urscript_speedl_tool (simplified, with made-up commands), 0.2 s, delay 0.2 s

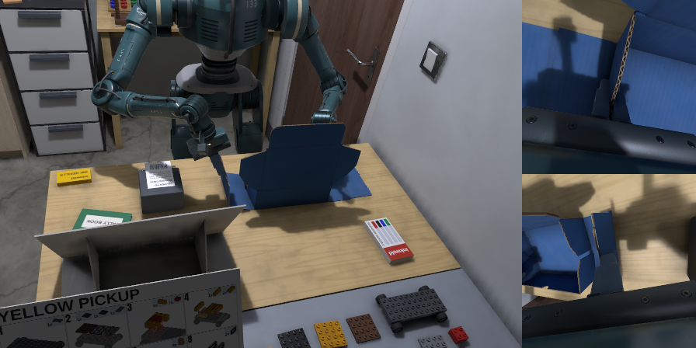R -23 815 932, 39 92 -8, -89 35 -31, 0. L 306 908 1014, 11 90 -42, -97 0 -26, 3. Base. Camera 926, 8 66 75, 99 -12 0

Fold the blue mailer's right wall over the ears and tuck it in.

right: speedl(in_tool([-0.027, 0.064, 0.117, 0.08, -0.10, 0.04]), a=5)
right: rq_move(254)
left: speedl(in_tool([0.000, 0.000, 0.000, 0.00, 0.00, 0.00]), a=5)
left: rq_move(254)
set_base([0.000, 0.000, 0.00])
